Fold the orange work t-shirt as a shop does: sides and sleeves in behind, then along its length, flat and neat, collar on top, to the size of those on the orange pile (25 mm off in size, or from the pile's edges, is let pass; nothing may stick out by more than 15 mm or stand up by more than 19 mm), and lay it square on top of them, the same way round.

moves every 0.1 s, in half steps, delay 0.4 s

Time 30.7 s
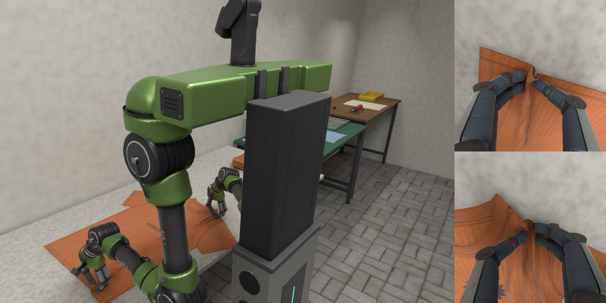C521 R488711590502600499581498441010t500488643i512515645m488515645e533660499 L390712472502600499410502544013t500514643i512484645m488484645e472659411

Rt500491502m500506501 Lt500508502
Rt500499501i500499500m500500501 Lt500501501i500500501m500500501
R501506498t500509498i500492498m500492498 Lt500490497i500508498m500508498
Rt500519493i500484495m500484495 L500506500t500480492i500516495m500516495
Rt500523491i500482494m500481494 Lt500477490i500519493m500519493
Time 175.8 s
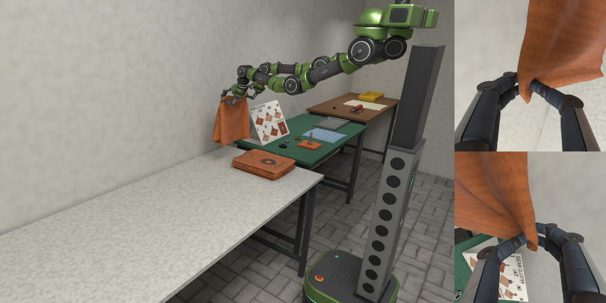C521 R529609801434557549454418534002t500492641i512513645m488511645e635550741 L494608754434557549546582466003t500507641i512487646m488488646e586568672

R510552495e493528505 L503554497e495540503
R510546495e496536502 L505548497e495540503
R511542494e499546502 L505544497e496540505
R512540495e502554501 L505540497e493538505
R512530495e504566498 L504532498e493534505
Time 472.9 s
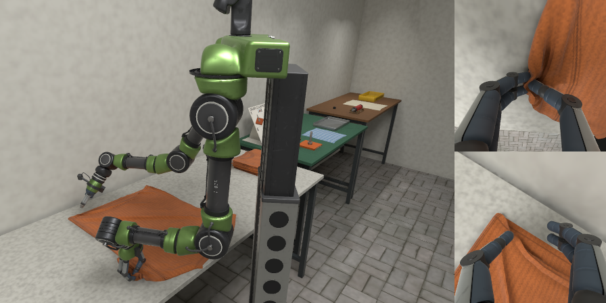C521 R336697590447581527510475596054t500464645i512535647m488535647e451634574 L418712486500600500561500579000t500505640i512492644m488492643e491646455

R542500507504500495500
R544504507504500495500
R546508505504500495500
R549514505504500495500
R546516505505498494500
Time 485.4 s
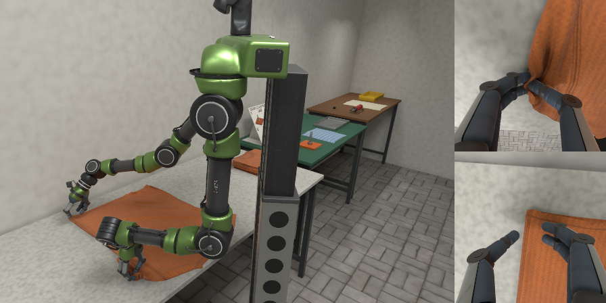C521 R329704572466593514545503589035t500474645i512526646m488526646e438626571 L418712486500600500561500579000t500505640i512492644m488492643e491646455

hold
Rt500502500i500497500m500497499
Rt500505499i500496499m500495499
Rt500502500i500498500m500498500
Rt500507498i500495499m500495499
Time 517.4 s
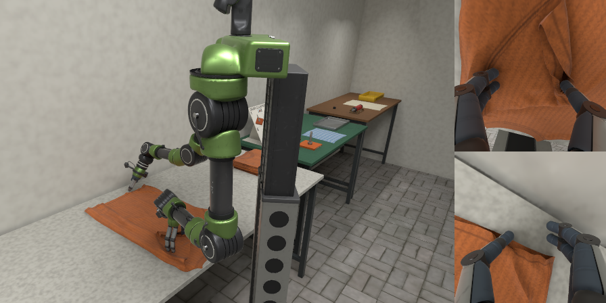C521 R372706653455582535514467593053t500464646i512534647m488534647e463635593 L450710536501600503530497595103t500560646i512441647m488441647e496645448

R502478501 L503498503
R502478501
R502478501
R502478501
L501500498
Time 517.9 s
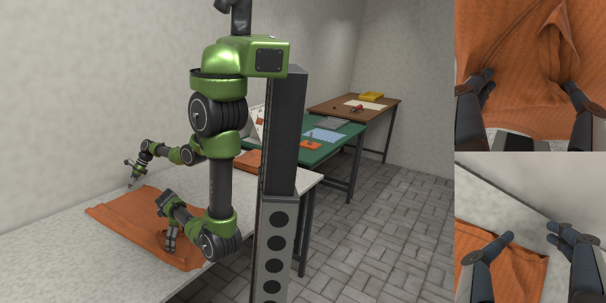C521 R372703654455582536514467593053t500464646i512534647m488534647e463635594 L451710537501600502530497595116t500567646i512434647m488435647e495645449

hold
hold
hold
R507494498 L503494500
R511492499498502499500 L503488500
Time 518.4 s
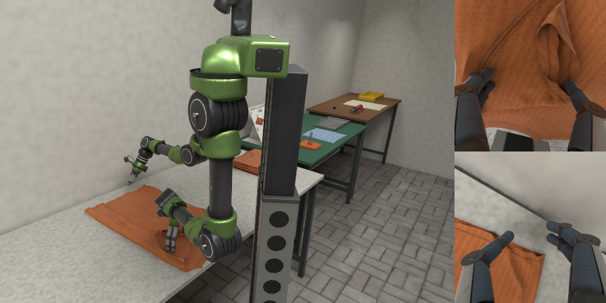C521 R372699654455582535514467593053t500464646i512534647m488534647e463635593 L451710537501600502530497595116t500568646i512434647m488434647e495645449

R516492500 L504484501
R516492500496504499500 L504484501t500497500i500503500m500502500
R516492500 L503484500t500489502i500508502m500509502
R516490500496504499500 L503484500t500498500i500502500m500503500
R516492500 L503484500t500498499i500503499m500503499
R517492499496504499500 L503484500t500494500i500505500m500505500
R517492499 L501486498t500500499i500501499m500501499
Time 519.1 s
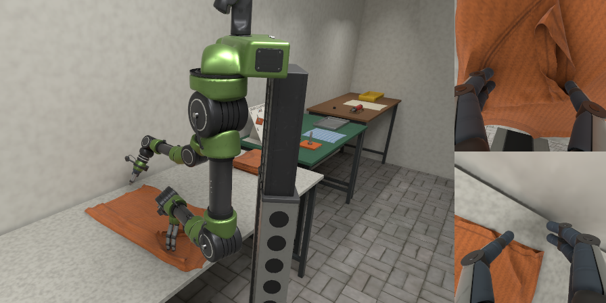C521 R374698654456583535515468594053t500464646i512534647m488534647e464636593 L451708538501600502530497595115t500567646i512435647m488435647e495645449

R516492500 L500488497503498500500t500497500i500504500m500504500
R516492500498502499500 L497488497t500498499
R514492499498504499500 L494488498503496500500i500504500m500505500
R514492499 L489488498503496500500t500496500i500504500m500505500
R513492500497502500500 L486490498504496498500t500495500i500504500m500505500
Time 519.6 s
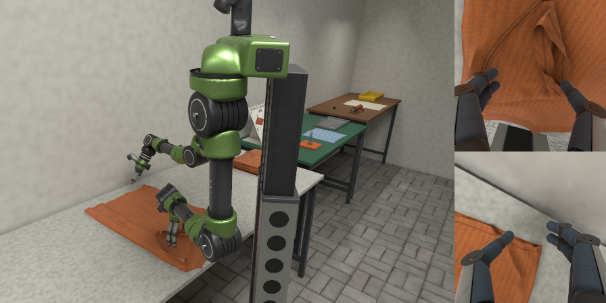C521 R377697655457584534517471594053t500464646i512534647m488534647e466637593 L451705538501600503530497595100t500559646i512441647m488442647e495645449

R513492500496502499500 L481490497506496500500t500495500i500504500m500505500
R513492500 L479490497506496500500t500496500i500505500m500505500
R513492500498504499500 L477490499506496500500t500495500i500505500m500505500
R514494499498504499500 L479492497504496498500t500495500i500505500m500505500
R513494498 L477494496504496498500t500495500i500505500m500505500
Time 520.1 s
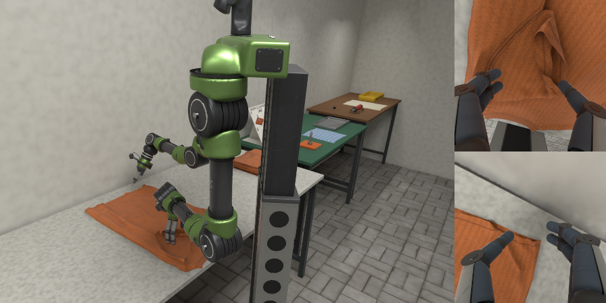C521 R379696655458585533518472594053t500464646i512534647m488534647e467637592 L449702538501600505528495596091t500555646i512446647m488448647e496645449

R513494498496502499500 L478496494503496500500t500495500i500505500m500505500
R511492499 L480498493503496500500t500495500i500505500m500505500
R511492502497502500500 L481500491t500495500i500505500m500505500
R513494500498502499500 L481500491t500495500i500505500m500505500
R511494499498502499500 L479502490t500495500i500505500m500505500
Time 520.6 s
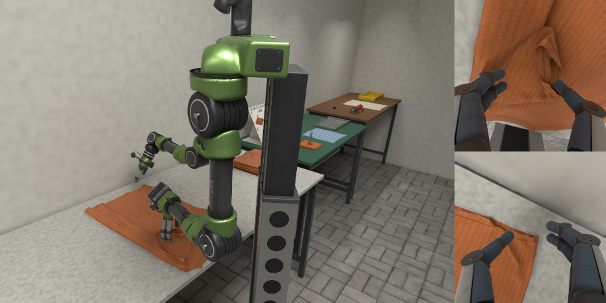C521 R382695655460586532520474594053t500464646i512534647m488534647e469638592 L444701538502600509524491597075t500547646i512454647m488456647e495645451

R511494499498502499500 L478502489t500495500i500505500m500505500
R510494501497502500500 L478504489t500495500i500505500m500505500
R511494499497504500500 L478504489t500495500i500505500m500505500
R511494499 L479504487t500495500i500505500m500505500
R511494499498502499500 L481506489t500495500i500505500m500505500
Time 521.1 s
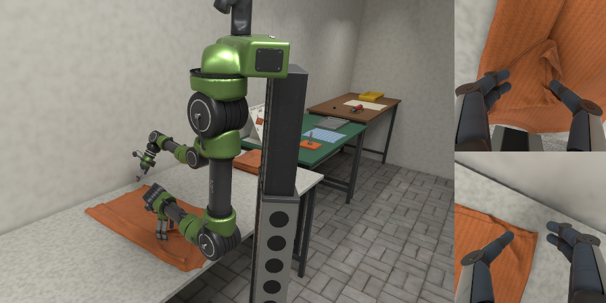C521 R384694655461587531521476595053t500464646i512534647m488534647e469638592 L440701537502600510523490597062t500540646i512460647m488462647e494645452

R511492499498502499500 L484506488t500495500i500505500m500505500
R511492499 L489508491t500495500i500505500m500505500
R511492499497502500500 L491506492t500495500i500505500m500505500
R511494499497502500500 L494508495t500495500i500505500m500505500
R513492500496502499500 L498508496t500495500i500505500m500505500
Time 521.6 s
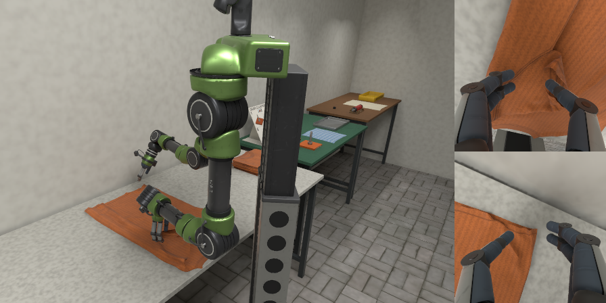C521 R386693656462587530523477595053t500464646i512534647m488534647e470638592 L435702534502600510523490597048t500533646i512467647m488469647e493646453

R514492499497504497500 L501510498t500495500i500505500m500505500
R516492500 L501510498t500495500i500505500m500505500
R516492500498504499500 L501514498t500495500i500505500m500504500
R516492500497504500500 L501514498t500495500i500505500m500505500
R517492499496504499500 L501516498t500495500i500505500m500505500
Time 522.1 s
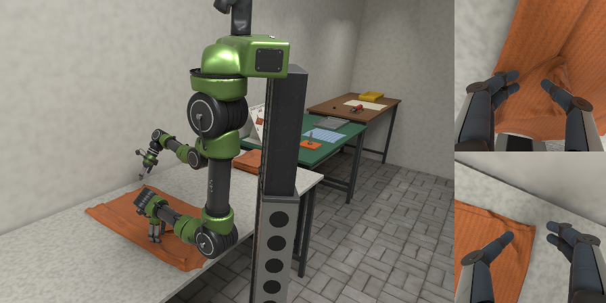C521 R388692656463588529524479595053t500464646i512534647m488534647e471638592 L433704533502600509523490597033t500525646i512474647m488476647e492646454

R517492499 L501516498t500497499i500502499m500502499
R516492500496502499500 L501516498t500489496i500508497m500508497
R516492500 L501514498t500497499i500503499m500503499
R513494500498502499500 L501510498t500493498i500506499m500506499
Lt500505502i500499502m500497502
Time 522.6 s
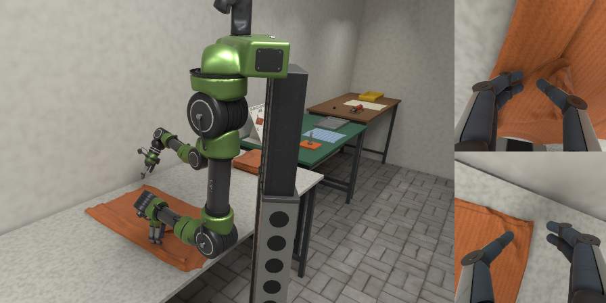C521 R391691656464589528527481594053t500464646i512534647m488534647e472639592 L433707533502600509523490597018t500518646i512482647m488483647e492646454

hold
hold
Li500499500
hold
Lt500501500i500499500m500499500
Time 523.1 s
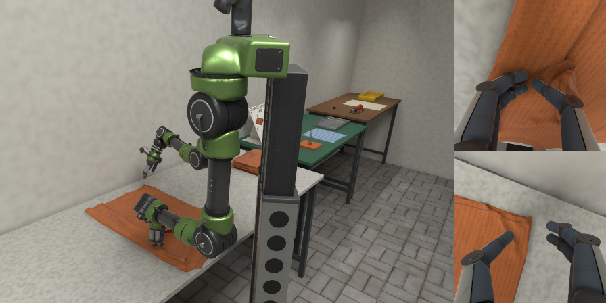C521 R394690657466590527528482594053t500464646i512534647m488534647e473639591 L433709533502600509523490597006t500511644i512487645m488489645e492646454

L503500500499500502500t500503500i500497500m500497500
L504500501496500502500t500501500i500499500m500499500
L505500504495500503500t500504500i500495500m500495500
L503500505494500500500t500501500i500498500m500498500
L503500505496500502500t500506500i500494500m500494500
L505500507497500500500t500502500i500498500m500498500
L505500507t500506500i500493500m500493500
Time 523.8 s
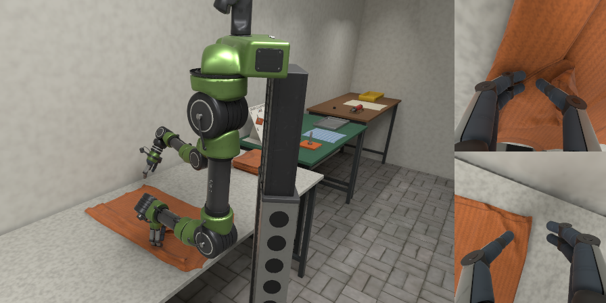C521 R394690657466590527528482594053t500464646i512534647m488534647e473639591 L433710534502600508523492597017t500518645i512484646m488484647e492646454

L503500505497500500500t500502500i500498500m500498500
L503498505t500506500i500493500m500493500
L503498505t500502500i500499500m500498500
L505498507t500507500i500493500m500493500
L503500505t500502500i500498500m500498500
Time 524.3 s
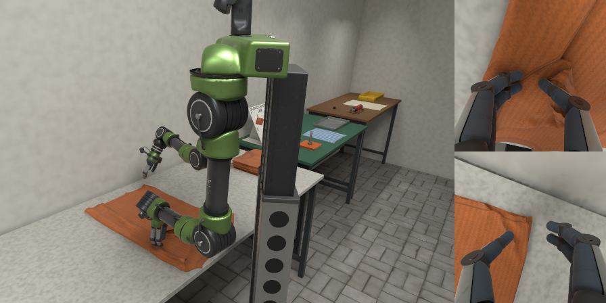C521 R394690657466590527528482594053t500464646i512534647m488534647e473639591 L433710535501600506523494597027t500523645i512479646m488479647e491646455

L503500505499500502500t500507500i500493500m500493500
L503500505t500501500i500498500m500498500
L505498507t500506500i500493500m500493500
L503498505t500501500i500498500m500498500
L503498505t500507500i500492500m500492500
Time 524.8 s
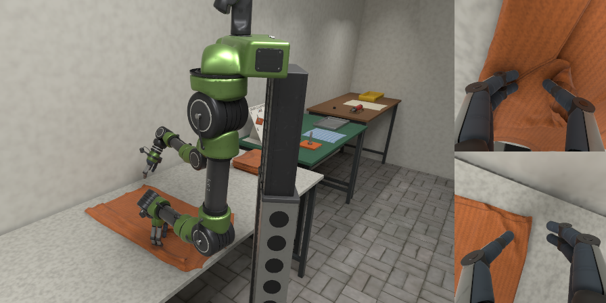C521 R394690657466590527528482594053t500464646i512534647m488534647e473639591 L433710537501600504523496597040t500530646i512472646m488472647e490646456

L503500505t500502500i500499500m500499500
L503500505t500507500i500492500m500492500
L503500505t500501500i500499500m500499500
L503498505t500507500i500492500m500492500
L503498505497500500500t500501500i500499500m500499500
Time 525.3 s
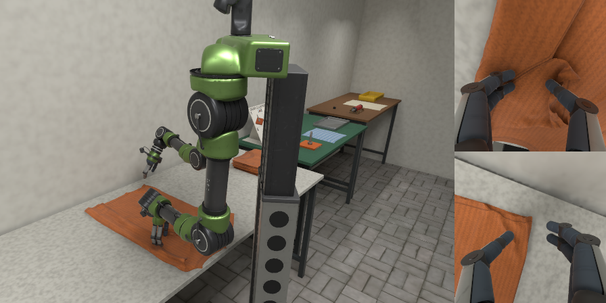C521 R394690657466590527528482594053t500464646i512534647m488534647e473639591 L434710538500600504523496597051t500535646i512467646m488467647e489645457

L503498505t500508500i500492500m500492500
L505500507t500501500i500499500m500499500
L505500507t500508500i500492500m500492500
L503500505t500501500i500499500m500499500
L503498505t500507500i500492500m500492500
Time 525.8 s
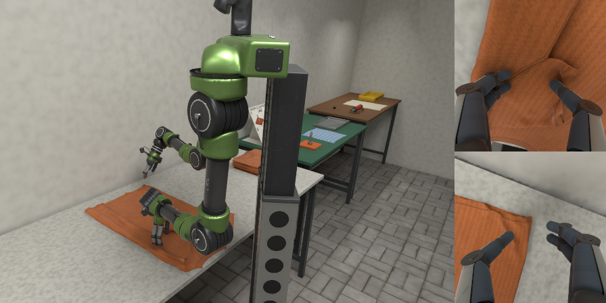C521 R394690657466590527528482594053t500464646i512534647m488534647e473639591 L434710540500600503523497597064t500541646i512460647m488460647e489645458

L503498505t500501500i500498500m500498500
L503498505t500508500i500492500m500492500
L503500505t500502500i500499500m500498500
L503500505t500508500i500492500m500492500
L503500505t500502500i500498500m500498500
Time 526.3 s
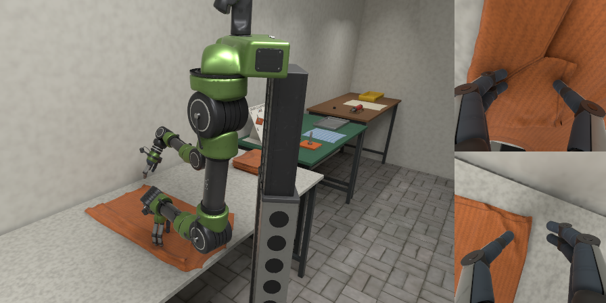C521 R394690657466590527528482594053t500464646i512534647m488534647e473639591 L435710541500600502523498597076t500547646i512455647m488455647e488645459

L503498505t500507500i500492500m500492500
L503498505t500502500i500497500m500498500
L503498505t500507500i500492500m500492500
L503500505t500503500i500498500m500498500
L503500505t500507500i500493500m500493500
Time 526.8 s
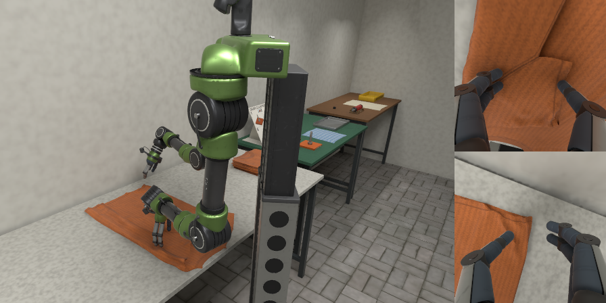C521 R394690657466590527528482594053t500464646i512534647m488534647e473639591 L435710543500600502523498597091t500555646i512447647m488447647e487645459

L505500507
hold
Lm500498499
hold
hold
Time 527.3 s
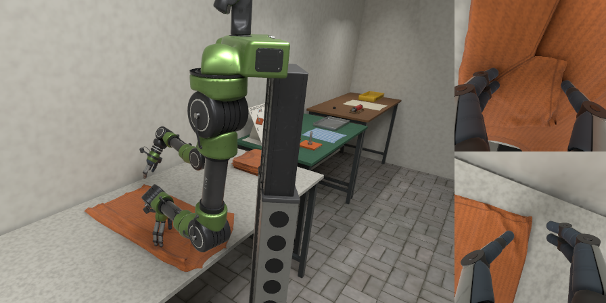C521 R394690657466590527528482594053t500464646i512534647m488534647e473639591 L435710544500600502523498597104t500562646i512440647m488441647e487645460

hold
L501490498
L501480498
L503472500
L504468498t500497499i500502499m500502500
L507470498t500494501i500504501m500506501
